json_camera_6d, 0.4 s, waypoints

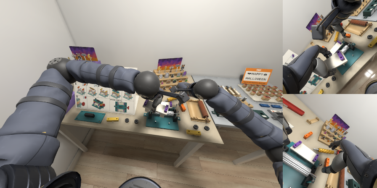R 216 17 551, 2 60 80, 2 -80 60, 79, tips 15 0 125, 24 95 126, 6 95 125, -10 40 66, -22 40 59. L 71 59 457, 0 74 67, -41 61 -68, 44, tips 15 -17 124, 23 -77 126, 7 -77 125, -10 -43 56, -22 -42 51. Base. Camera 521, 0 -74 -67
{"right": {"position": [0.216, 0.017, 0.551], "rotation": [-1.000, -0.005, 0.026, 0.020, -0.797, 0.603], "gripper": 0.079, "thumb": [0.015, 0.000, 0.125], "index": [0.024, 0.095, 0.126], "middle": [0.006, 0.095, 0.125], "ring": [-0.010, 0.040, 0.066], "little": [-0.022, 0.040, 0.059]}, "left": {"position": [0.071, 0.059, 0.457], "rotation": [0.910, 0.279, -0.306, -0.414, 0.607, -0.679], "gripper": 0.044, "thumb": [0.015, -0.017, 0.124], "index": [0.023, -0.077, 0.126], "middle": [0.007, -0.077, 0.125], "ring": [-0.010, -0.043, 0.056], "little": [-0.022, -0.042, 0.051]}, "base": [0.000, 0.000, 0.000]}

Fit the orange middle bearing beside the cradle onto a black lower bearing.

{"right": {"position": [0.281, 0.013, 0.592], "rotation": [-0.998, 0.045, -0.050, -0.067, -0.673, 0.737], "gripper": 0.083, "thumb": [0.015, -0.002, 0.124], "index": [0.024, 0.096, 0.125], "middle": [0.006, 0.096, 0.125], "ring": [-0.010, 0.040, 0.066], "little": [-0.021, 0.039, 0.060]}, "left": {"position": [0.122, 0.081, 0.466], "rotation": [0.991, 0.088, -0.097, -0.131, 0.661, -0.739], "gripper": 0.030, "thumb": [0.017, -0.040, 0.119], "index": [0.022, -0.064, 0.124], "middle": [0.006, -0.065, 0.122], "ring": [-0.010, -0.043, 0.056], "little": [-0.021, -0.042, 0.051]}, "base": [0.000, 0.000, 0.000]}
